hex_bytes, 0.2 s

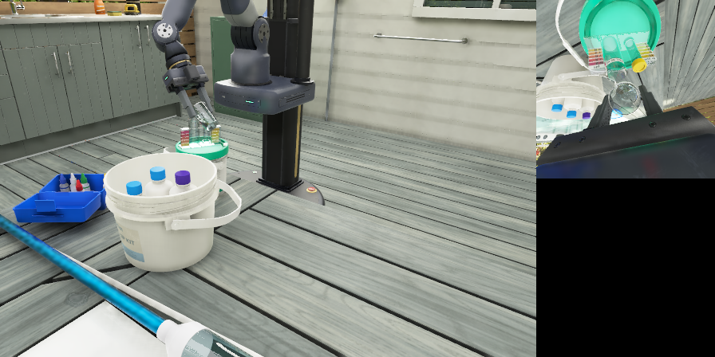R -179 271 1001, 43 81 -40, 67 0 74, 49. Camera 527, 1 43 91, 100 -2 0

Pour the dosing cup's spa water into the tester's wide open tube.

8087FC7EB8087467FF971
